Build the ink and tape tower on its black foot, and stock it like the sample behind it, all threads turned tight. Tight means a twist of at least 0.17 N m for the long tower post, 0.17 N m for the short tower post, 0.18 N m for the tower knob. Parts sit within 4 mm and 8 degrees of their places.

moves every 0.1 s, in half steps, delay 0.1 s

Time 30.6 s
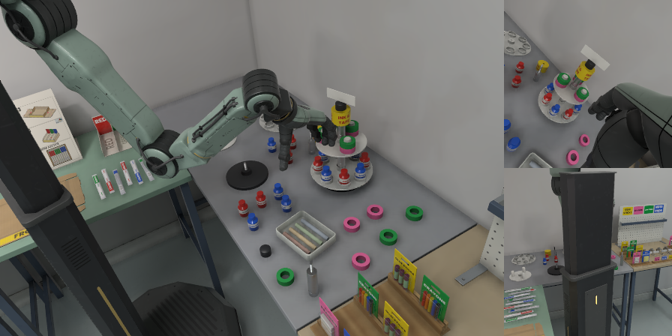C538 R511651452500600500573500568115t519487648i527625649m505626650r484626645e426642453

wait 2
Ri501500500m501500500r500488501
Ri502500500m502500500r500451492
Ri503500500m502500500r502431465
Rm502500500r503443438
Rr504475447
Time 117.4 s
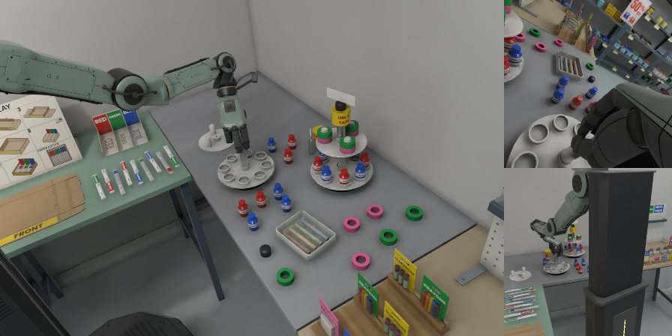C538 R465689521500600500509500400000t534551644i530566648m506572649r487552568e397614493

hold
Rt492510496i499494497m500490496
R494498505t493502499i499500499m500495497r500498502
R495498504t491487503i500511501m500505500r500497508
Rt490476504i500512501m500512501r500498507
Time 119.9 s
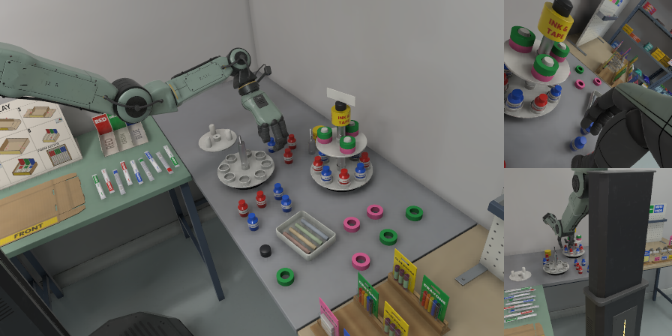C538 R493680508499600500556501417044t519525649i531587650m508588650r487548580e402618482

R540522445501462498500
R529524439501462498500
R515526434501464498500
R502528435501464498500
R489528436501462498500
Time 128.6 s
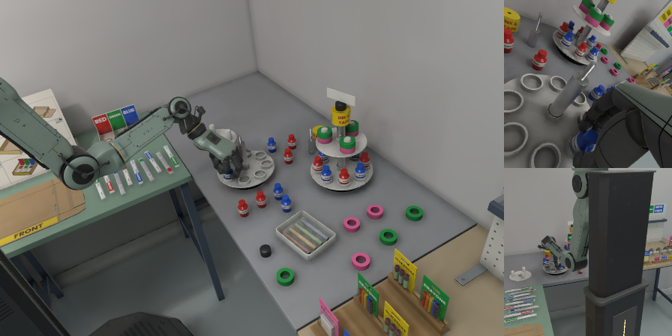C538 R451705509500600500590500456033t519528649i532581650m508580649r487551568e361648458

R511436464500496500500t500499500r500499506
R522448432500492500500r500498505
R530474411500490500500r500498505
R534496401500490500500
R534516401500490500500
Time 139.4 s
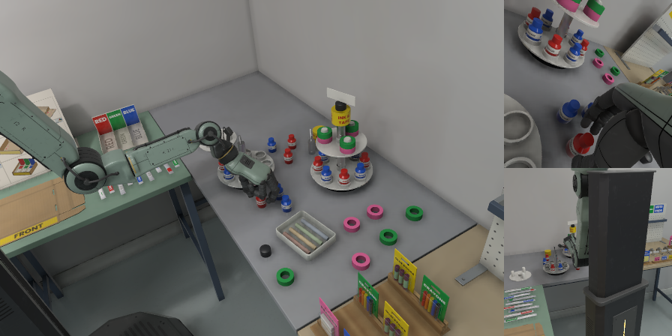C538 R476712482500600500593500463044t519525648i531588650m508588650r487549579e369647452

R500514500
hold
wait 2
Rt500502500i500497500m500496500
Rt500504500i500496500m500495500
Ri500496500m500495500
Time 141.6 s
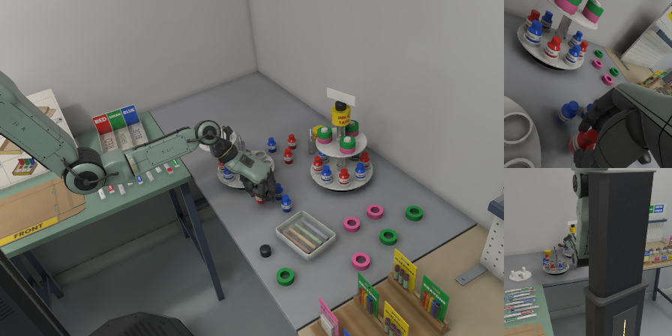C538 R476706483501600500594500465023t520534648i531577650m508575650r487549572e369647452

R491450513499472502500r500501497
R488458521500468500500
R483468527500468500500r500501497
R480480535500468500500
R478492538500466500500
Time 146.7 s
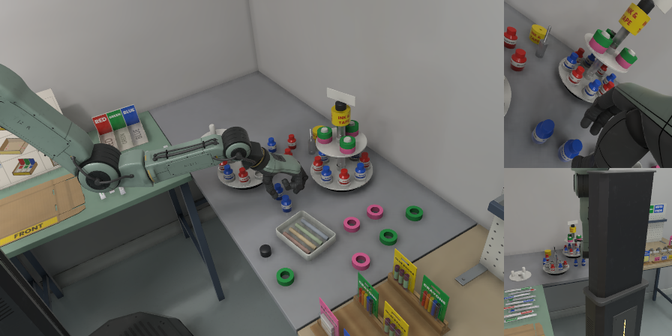C538 R496702474500600500593500536045t519524648i531587650m508588650r487549579e385641445

hold
hold
R502500501
hold
R499500502
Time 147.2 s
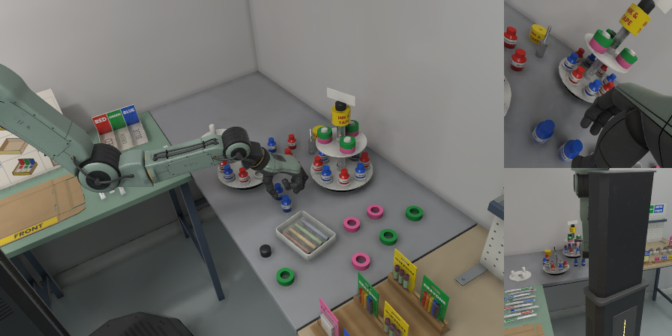C538 R496702475500600500593500536045t519524648i531587650m508588650r487549579e385641445

hold
hold
R500520500
R500540500
R500544500
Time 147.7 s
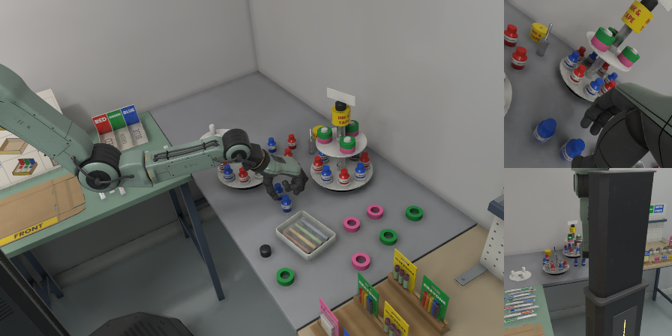C538 R496705475500600500593500536045t519524648i531587650m508588650r487549579e385641445

R500538500
R500532500
R500524500
R500514500
hold
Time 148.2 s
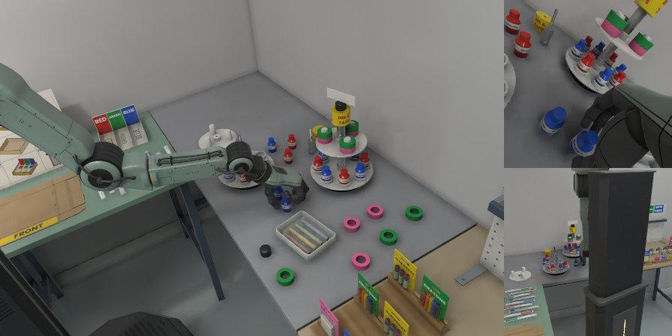C538 R496714475500600500593500536045t519524648i531587650m508588650r487549579e387640445

hold
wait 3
R498498499
hold
hold
hold
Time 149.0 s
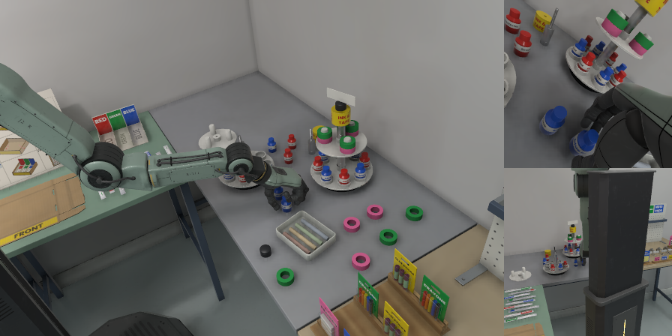C538 R496714475500600500593500536045t519524648i531587650m508588650r487549579e386641445

Rt501503500i500497500m500496500
Rt501504500i500496500m500495500
Rt500504500i500496500m500495500
Rt500503500i500496500m500495500
Rt500503500i500496500m500495500
Rt500503500i500496500m500495500
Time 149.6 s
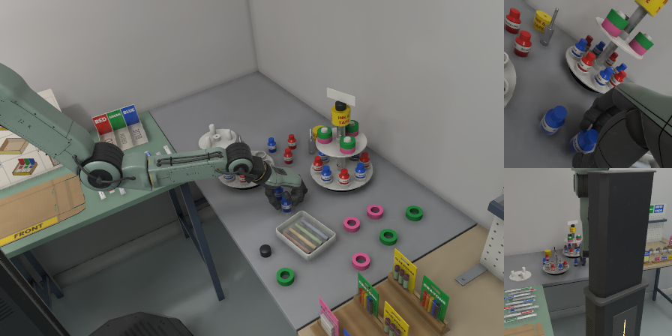C538 R496714475500600500593500536034t519529648i531582650m508581650r487549579e386641445

Rt500503500i500496500m500495500
Rt500503500i500496500m500495499
Rt500504500i500496500m500494499
Rt500499500i500495500m500500499
Rt500504499i499499499m500498499
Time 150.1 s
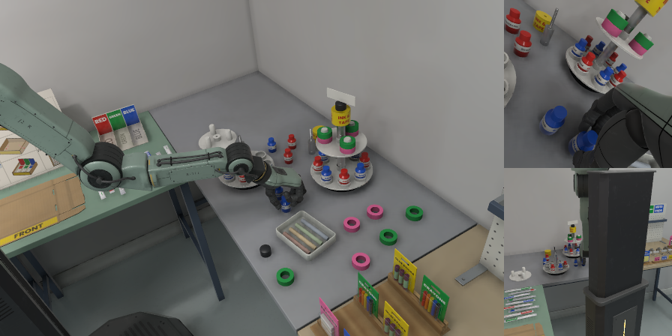C538 R496714475500600500593500536026t520530649i531576650m508575650r487549579e386641445

Rt501512497i499497498m500495498r500500498
Rt501516496i499496498m500493498r500500496
Rt501514497i499494499
R499482502r500500497
R498450503r500500497
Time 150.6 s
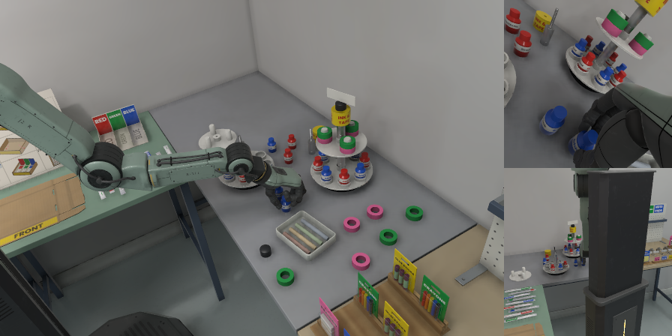C538 R496714475500600500593500536024t520533648i531576650m508575650r487549576e386641445

R492422511r500500497
R480408528500498500500t501514497i499493498m499493497r500501497
R469406544t501516496i499492498m499492497r500501497
R460412555499498502500t501518495i499491497m500491496r500501497
R454422561500496503500t501518495r500501497
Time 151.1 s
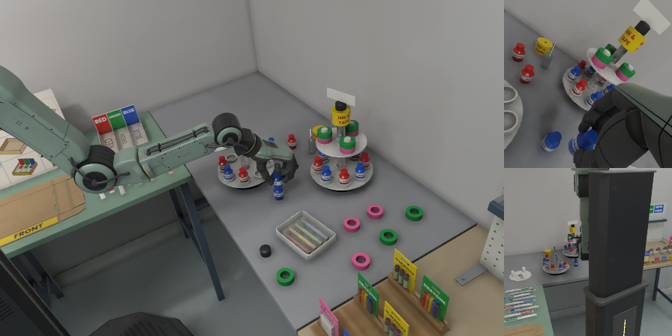C538 R491692482501600500593499537023t520533648i531576650m508574650r487550571e381643447

R452426567t502520495i498489497m500489496
R450430570i498490497r500501498
R446436572499498502500
R442442577499496502500
R442448581
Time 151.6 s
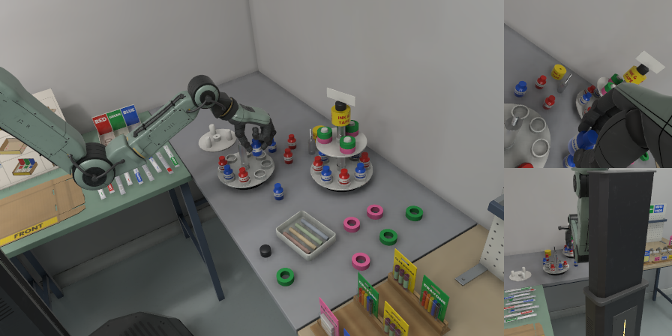C538 R477673500501600500592500539023t520533648i531576650m508574650r487551567e377644452

R441456583
R438470586502498501500
R437492585502496501500
R439520582
R447550570500498500500
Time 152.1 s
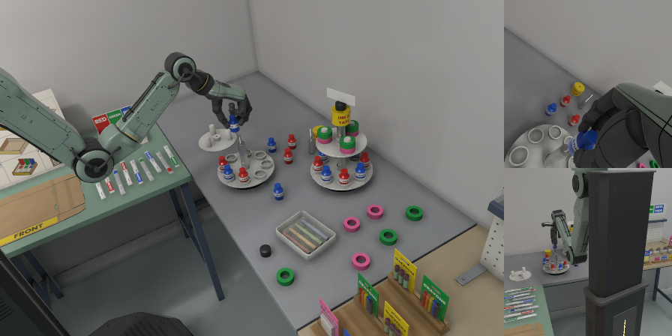C538 R460666523500600500591500541023t520533649i531576650m508574650r487551567e372644460

R459576554500498500500
R470596538
R483604524502498501500
R491602513502496501500
R495594504
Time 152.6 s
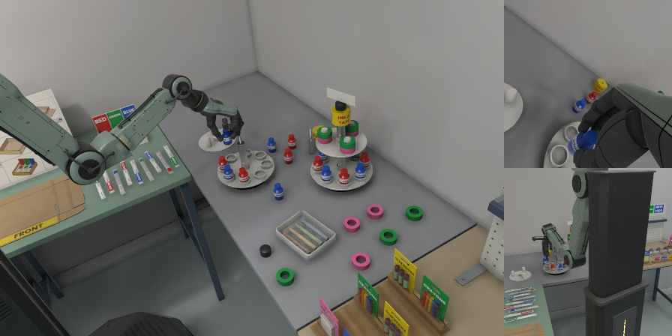C538 R452689535500600499591501542023t520533649i531576650m508574650r487551567e365646461

R497566500
R500530500
R501506498
hold
hold
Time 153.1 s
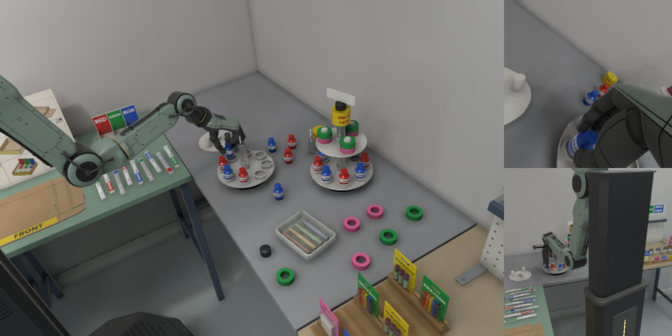C538 R451700535500600500590500543023t520533649i531576650m508574650r487551567e363647460

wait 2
R503500500
R506502499
R504504498
R501506498
R500508500
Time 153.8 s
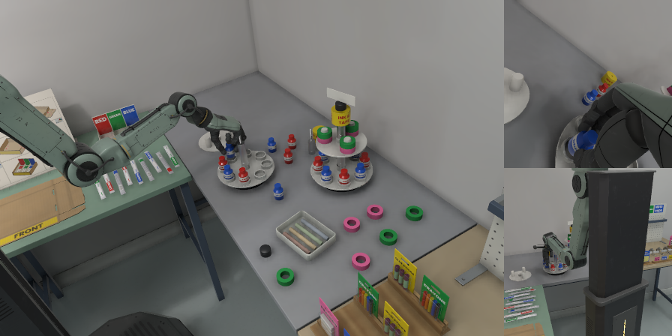C538 R452701535500600500590500543023t520533649i531576650m508574650r487551567e364647460

R499508502
R499508502
R500508500
R500510500
R500510500
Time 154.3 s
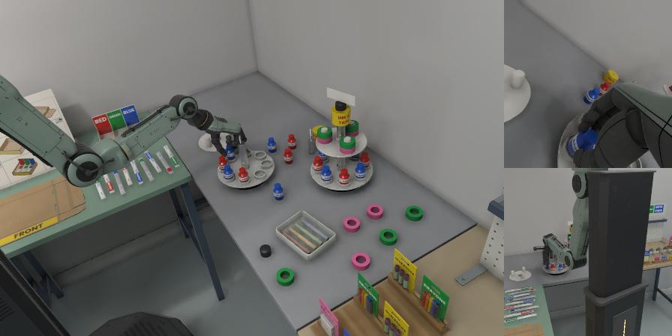C538 R452703535500600500590500543023t520533649i531576650m508574650r487551567e364647460

R500508500
R500506500
R500504500
hold
hold
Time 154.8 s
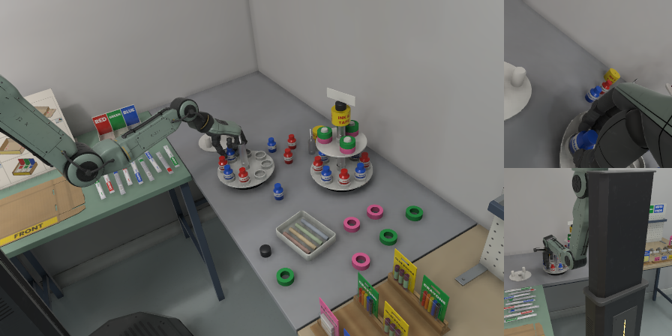C538 R452705535500600500590500543023t520533649i531576650m508574650r487551567e364647460

Rt501510498i499495499m500495498
Rt500499500i500499500m500499500
Ri500501500m500501500
hold
Rt500501500i500501500m500501500
Rt500499500i500501500m500501500
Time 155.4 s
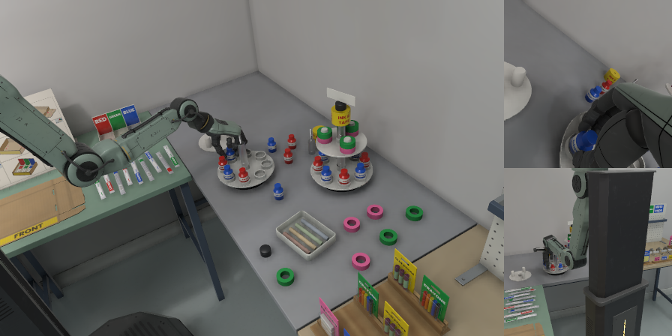C538 R452705535500600500590500543027t520531649i531577650m508575650r487551567e364647460

Rt500496500i500506500m500506500r500500501
R500494500t500492500i499509500m500513500r500498506
R500468500i499509500r500499506
R501438498t500497500m500506500r500499507
R503416495t500501500i500502500r500499506
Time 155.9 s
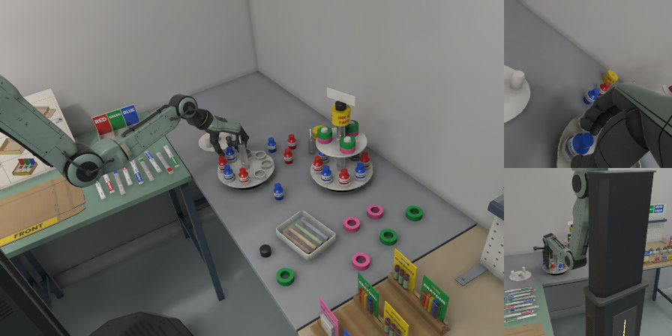C538 R452701535500600500590500543045t519523649i531587650m508588650r487550573e364647460

R507404490500502500500t500501500r500499505
R517402483r500499503
R529408469
R547434448499502502500r500500501
R559462431499504502500
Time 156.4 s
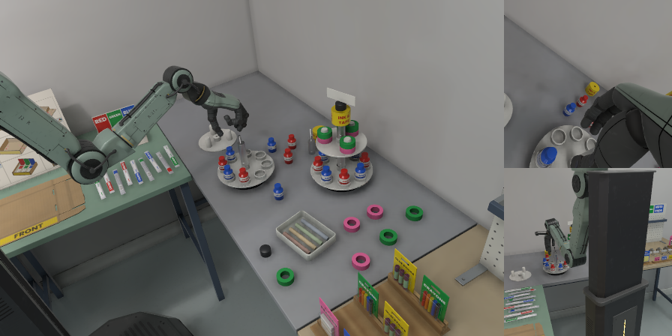C538 R457676529500600500591499542045t520524649i531588650m508588650r487548579e367646461

R564492425
R565518423500502500500
R564536425500504500500
R561544428
R557552430
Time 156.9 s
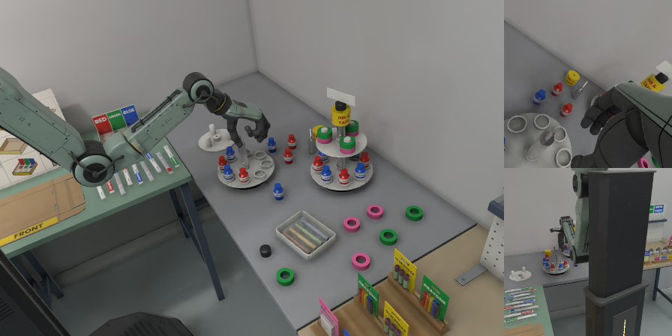C538 R474679509499600500592501539045t520524649i531588650m508588650r487548580e374644456

R555558434500504497500
R551564438
R548568443
R537568455498502499500
R525560471498504499500
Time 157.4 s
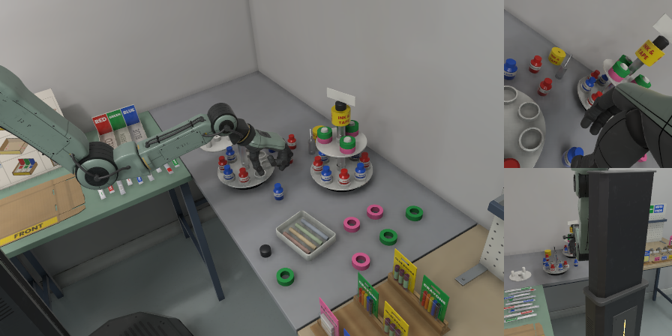C538 R488696492499600500593501538045t519524649i531588650m508588650r487548580e380643451

R511536488
R502512497
R497500500501500498500
R497500500
hold
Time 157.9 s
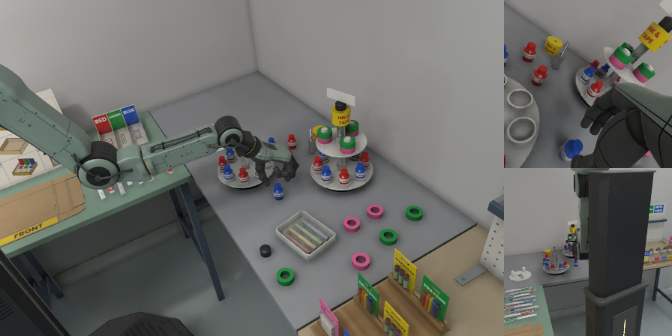C538 R491702489500600500593500536045t520524649i531588650m508588650r487548580e382642450

R500504500
R502520501
R502538501
R500542500
R500540500
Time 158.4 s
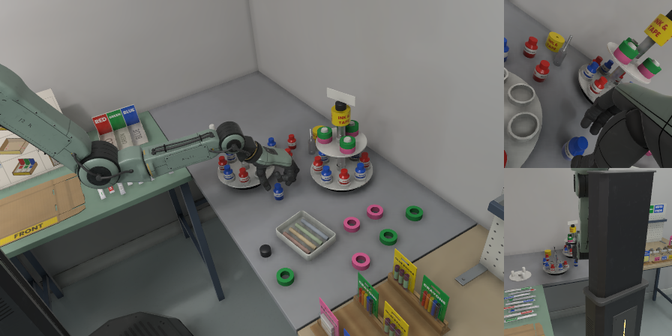C538 R491708489500600500593500537045t520524649i531588650m508588650r487548580e382642450

R500532500
R500524500
R500512500
hold
hold
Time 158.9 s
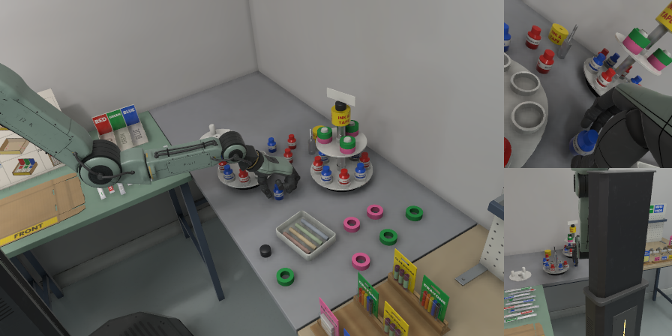C538 R491714489500600500593500537045t520524649i531588650m508588650r487548580e383641450

Rt500502500i500498500m500498500
Rt500506500i500495500m500494500
Ri500495500
Rt500505500i500495500m500494500
Rt500504500i500495500m500494500
Rt500504500i500495500m500494500
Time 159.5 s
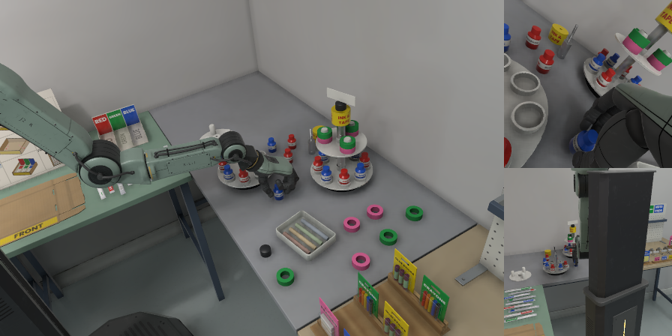C538 R491714489500600500593500537030t520531649i531581650m508580650r487548580e383642450

Rt500505500i500495500m500494500
Rt499500500i500494500m500499500
Rt500505499i500498500m500498499
Rt501513496i499496498m499494497r500500497
Rt502521494i499493497m499491496r500500496
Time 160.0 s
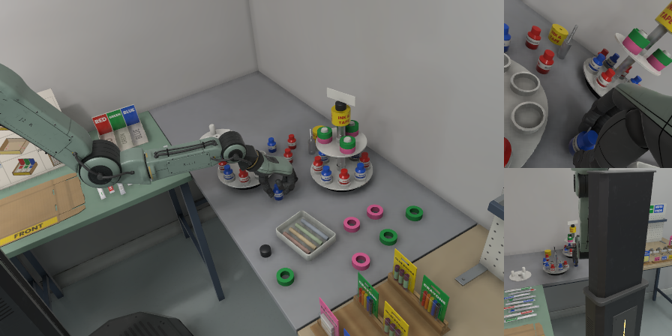C538 R491714489500600500593500537026t519532649i531577651m508577650r487548580e383642450

Rt502521494i499491497m499490496
R500496500i499490497r500500497
R500472500m500490496r500500497
R499446502500498500500i498490497r500500497
R497436505498488499500r500501497
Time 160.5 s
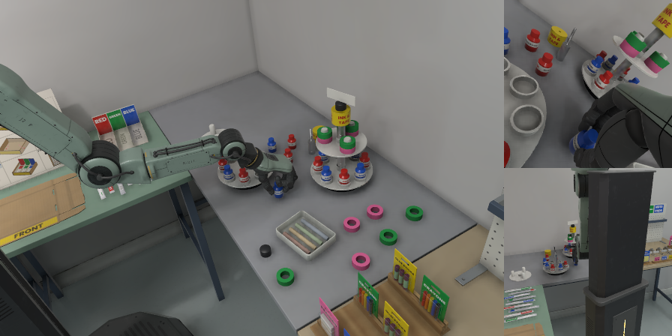C538 R491710489500600500593500537023t520534648i531577650m508576650r487549574e383642450

R493444510500476500500r500501497
R488454516500468500500
R485464521500466500500r500501497
R480474528500466503500
R476484534500466503500
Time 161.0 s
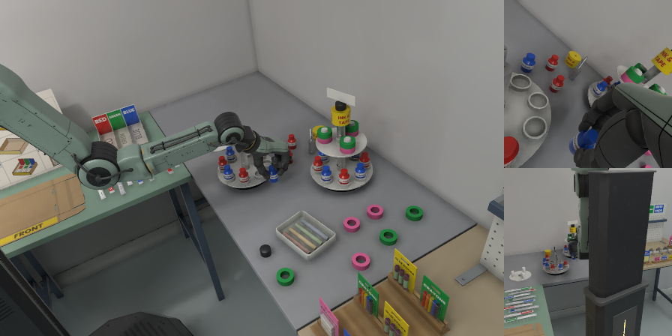C538 R487697494500600500579500561023t520534648i531577650m508576650r487550569e383642449

R475494539502468501500r500501499
R475502539502468501500
R473508537500466500500
R474512536500466500500
R474518533502468501500
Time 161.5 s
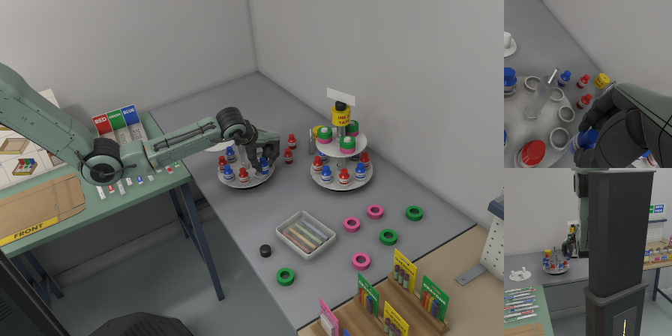C538 R480698504501600499556500583023t520534648i531577650m508576650r487551568e385641451

R478520531502470501500
R487512518502482501500
hold
R498500499500500500500
hold
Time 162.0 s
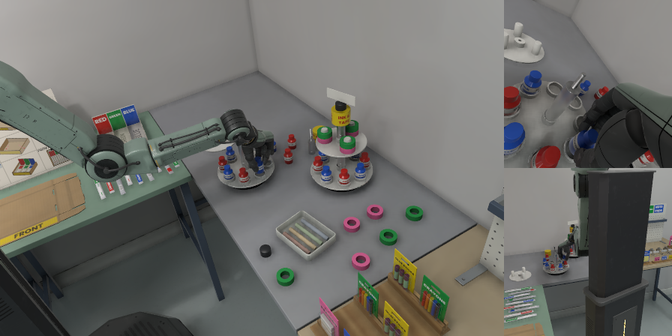C538 R477700508500600500543500590023t520534648i531577650m508576650r487551568e387639453

R500500500
R501504498
R501508498
R501510498
R501508498
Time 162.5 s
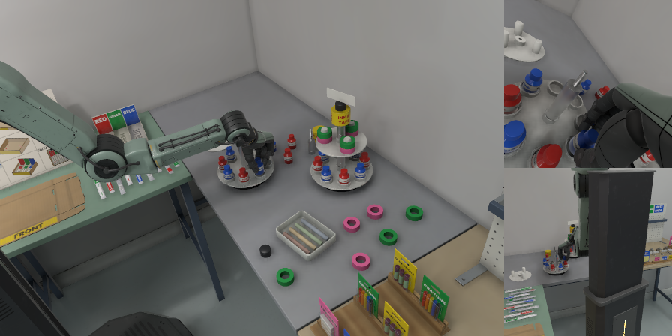C538 R477702508500600500543500590023t520534648i531577650m508576650r487551568e387639453

R498508499
R497508500
R499510502
R500510500
R500508500
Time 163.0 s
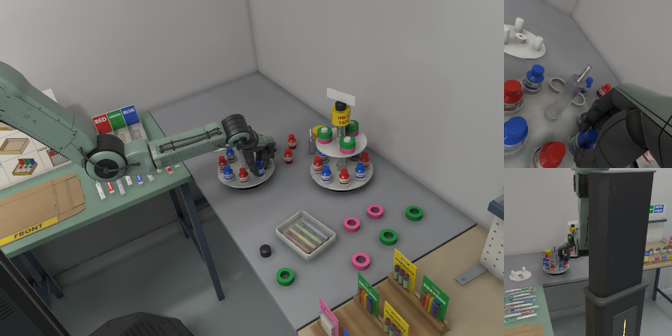C538 R477704508500600500543500590023t520534648i531577650m508576650r487551568e387639453

R500508500
hold
R500500500
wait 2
Rt501510498i499494499m500495499
R500500500500502500500t500501500i500499500m500499500
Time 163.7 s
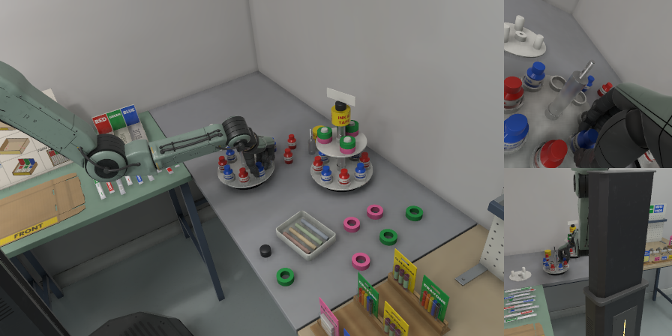C538 R477706508500600500543500590023t520534648i531577650m508576650r487551568e387639453

R500500500500500500500t500499500i500501500m500501500
hold
Rt500500499i500501500m500501500
R500498500500502500500t500499500i500501500m500501500
Rt500496500i500505500m500506500r500500501
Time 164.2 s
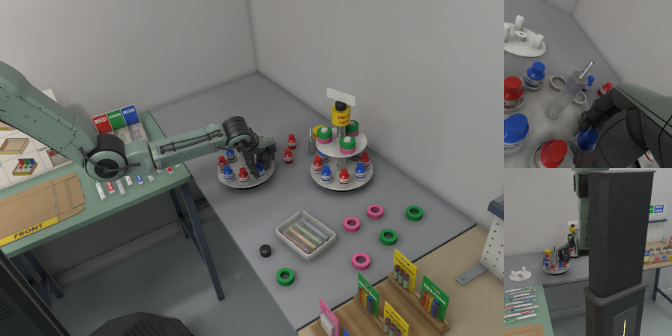C538 R477706508500600500544500590027t519532648i531579650m508578650r487551568e387639453

R500494500500498500500t500492500i500509500m500510500r500498505
R500466500r500497508
R500438503500502500500t500497500r500498508
R498434516500514500500r500499506
R498448533499526502500
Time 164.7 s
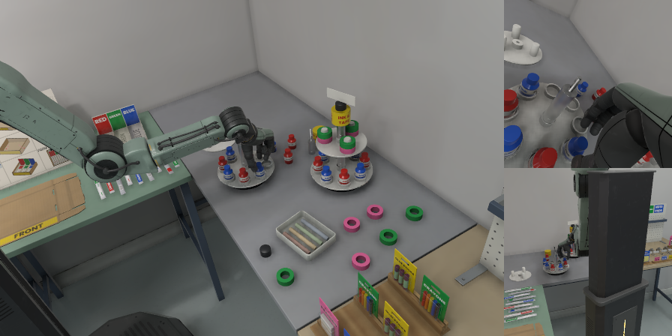C538 R477696509501600500545500589044t519524648i531588650m508588650r487548577e386640453

R499472546500532500500r500500502
R501494550500532500500
R499504532500522500500
hold
hold
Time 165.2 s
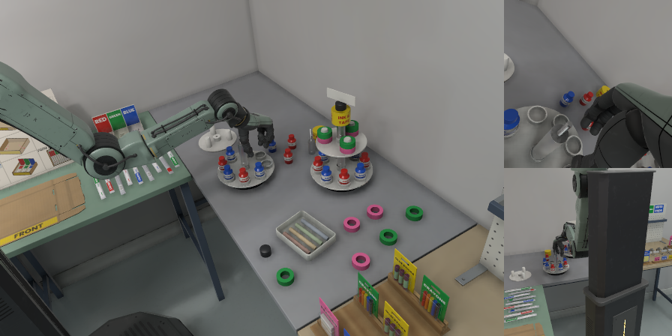C538 R477692519500600500566500576044t519525649i531588650m508588650r487548579e383640457

hold
R500500500
hold
B503500500
B512500500
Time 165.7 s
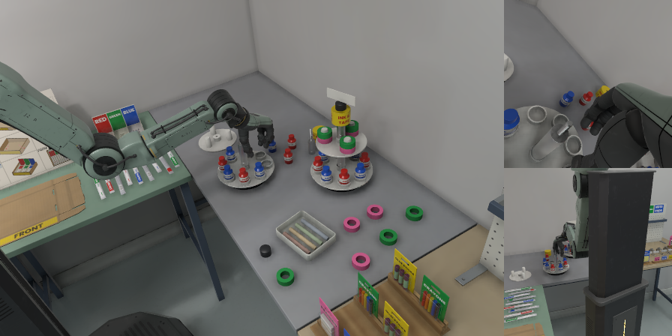C538 R477691519500600500565500576044t519525649i531588650m508588650r487548579e383641457

B526500500
B538500500
B546500500
B551500500
B552500500
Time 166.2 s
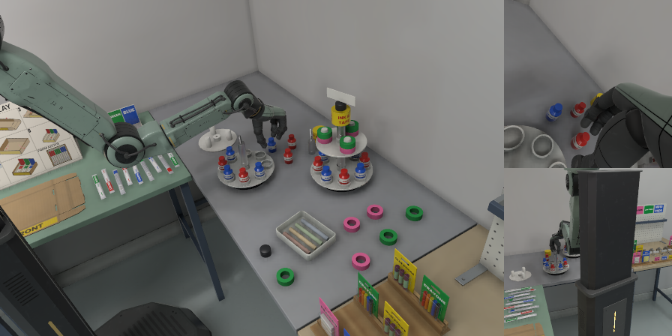C538 R490692531500600500565500576044t519525649i531588650m508588650r487548579e394641467

B548500500
B541500500
B532500500
B520500500
hold
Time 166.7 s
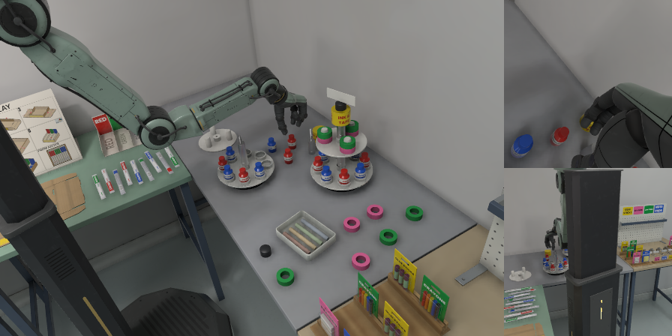C538 R507692547500600500565500576044t519525649i531588650m508588650r487548579e412641484

hold
hold
hold
hold
R503512517500504500500
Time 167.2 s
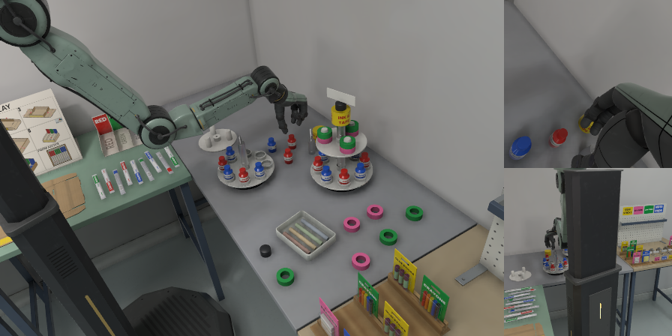C538 R507691546500600500565500576044t519525649i531588650m508588650r487548579e413641485

R499520529500510500500
R495526531500518500500
R496530529500526500500
R499536526500530500500
R501536523501528498500
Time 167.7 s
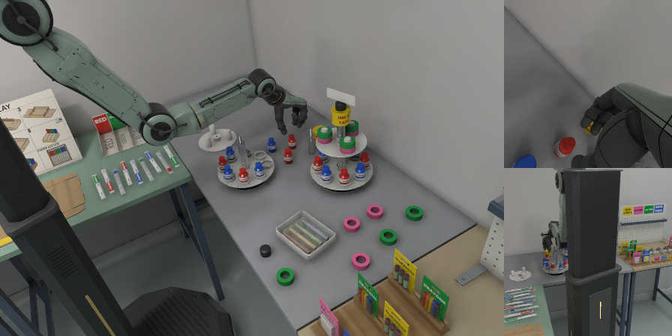C538 R507699554499600500578501562044t519525649i531588650m508588650r487548579e412640489

R501522513501516498500
hold
hold
hold
hold
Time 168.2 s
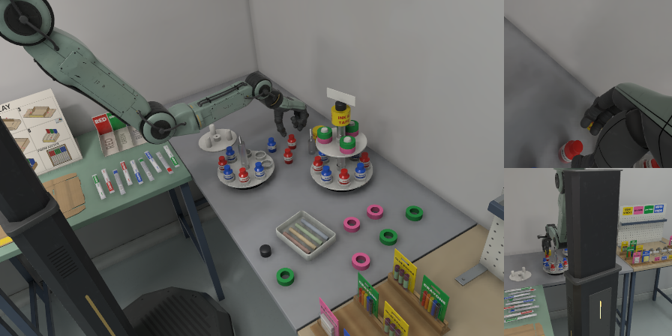C538 R507702556500600501583500556044t519525649i531588650m508588650r487548579e411640490

hold
R501502498
hold
hold
R500498500
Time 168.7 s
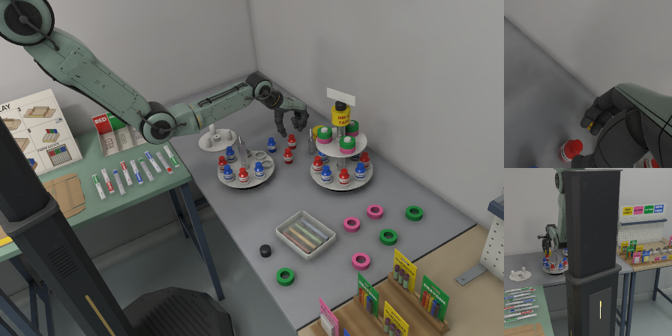C538 R507702556500600500583500556044t519525649i531588650m508588650r487548579e411640490

hold
R500510500
R497530500
R497540500
R498542499
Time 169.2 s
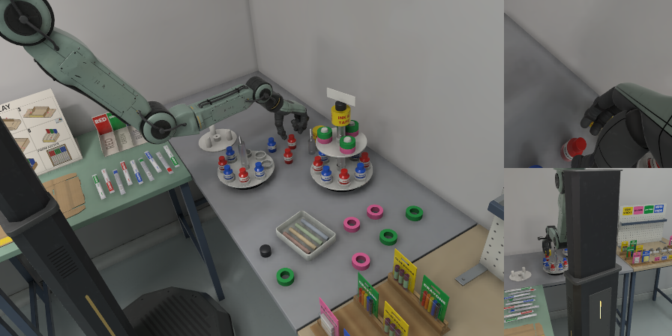C538 R507708556500600500583500556044t519525649i531588650m508588650r487548579e411640491

R500536500
R500530500
R500520500
hold
hold
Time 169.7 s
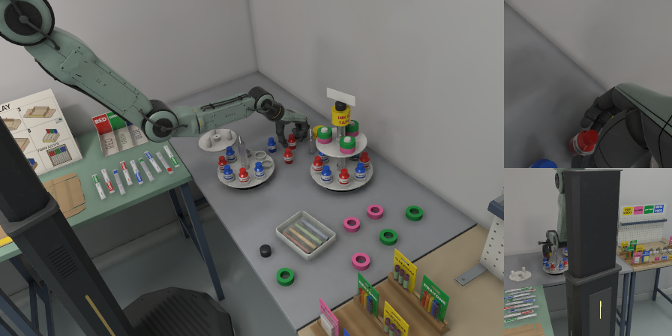C538 R507714556500600500583500556044t519525649i531588650m508588650r487548579e412639491

hold
R498500499
Rt500503500i499496500m500496500
Rt500505500i499494500m500494500
Ri500494500m500494500
Rt500504500i500494500m500494500
